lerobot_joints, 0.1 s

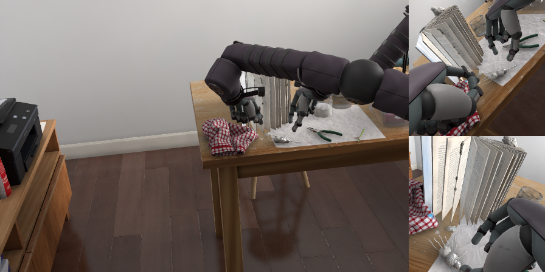R joints -32 53 -5 98 -91 45 152, 715 67 818, 32 21 -93, 71 -70 8, 19, tips 15 17 140, 15 67 140, 7 35 80, -9 32 70, -22 32 62. L joints 19 60 37 41 -13 74 -64, 745 242 849, -9 -10 -99, -42 90 -5, 0, tips 34 -89 106, 29 -117 140, 6 -31 67, -9 -29 61, -21 -30 57. Torso joints 413. Camera -118 1378 1524, 61 -66 -43, -76 -65 -8
{"right_j1.pos": -31.9, "right_j2.pos": 52.6, "right_j3.pos": -4.7, "right_j4.pos": 98.1, "right_j5.pos": -91.5, "right_j6.pos": 45.1, "right_j7.pos": 152.0, "right_grip.pos": 17, "right_thumb_x.pos": 14.7, "right_thumb_y.pos": 16.7, "right_thumb_z.pos": 139.6, "right_index_x.pos": 15.0, "right_index_y.pos": 66.7, "right_index_z.pos": 140.2, "right_middle_x.pos": 6.8, "right_middle_y.pos": 35.2, "right_middle_z.pos": 79.8, "right_ring_x.pos": -8.8, "right_ring_y.pos": 31.9, "right_ring_z.pos": 69.7, "right_little_x.pos": -22.0, "right_little_y.pos": 32.1, "right_little_z.pos": 61.8, "left_j1.pos": 19.1, "left_j2.pos": 60.1, "left_j3.pos": 37.4, "left_j4.pos": 41.1, "left_j5.pos": -13.1, "left_j6.pos": 73.5, "left_j7.pos": -63.8, "left_grip.pos": 0, "left_thumb_x.pos": 34.1, "left_thumb_y.pos": -88.8, "left_thumb_z.pos": 105.7, "left_index_x.pos": 29.2, "left_index_y.pos": -117.2, "left_index_z.pos": 140.1, "left_middle_x.pos": 5.7, "left_middle_y.pos": -31.3, "left_middle_z.pos": 67.4, "left_ring_x.pos": -9.0, "left_ring_y.pos": -29.0, "left_ring_z.pos": 61.4, "left_little_x.pos": -21.0, "left_little_y.pos": -30.1, "left_little_z.pos": 56.7, "t1.pos": 412.9}

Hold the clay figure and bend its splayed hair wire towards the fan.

{"right_j1.pos": -32.5, "right_j2.pos": 48.9, "right_j3.pos": -3.9, "right_j4.pos": 99.7, "right_j5.pos": -88.9, "right_j6.pos": 46.2, "right_j7.pos": 148.9, "right_grip.pos": 17, "right_thumb_x.pos": 14.7, "right_thumb_y.pos": 17.2, "right_thumb_z.pos": 139.5, "right_index_x.pos": 15.0, "right_index_y.pos": 66.7, "right_index_z.pos": 140.2, "right_middle_x.pos": 6.8, "right_middle_y.pos": 35.2, "right_middle_z.pos": 80.0, "right_ring_x.pos": -8.7, "right_ring_y.pos": 31.9, "right_ring_z.pos": 69.7, "right_little_x.pos": -22.0, "right_little_y.pos": 32.1, "right_little_z.pos": 62.8, "left_j1.pos": 19.0, "left_j2.pos": 60.2, "left_j3.pos": 37.4, "left_j4.pos": 40.9, "left_j5.pos": -13.2, "left_j6.pos": 73.7, "left_j7.pos": -63.7, "left_grip.pos": 0, "left_thumb_x.pos": 34.1, "left_thumb_y.pos": -88.9, "left_thumb_z.pos": 105.8, "left_index_x.pos": 29.2, "left_index_y.pos": -117.3, "left_index_z.pos": 140.0, "left_middle_x.pos": 5.2, "left_middle_y.pos": -31.9, "left_middle_z.pos": 67.6, "left_ring_x.pos": -9.0, "left_ring_y.pos": -29.1, "left_ring_z.pos": 61.3, "left_little_x.pos": -21.0, "left_little_y.pos": -30.1, "left_little_z.pos": 56.7, "t1.pos": 412.8}
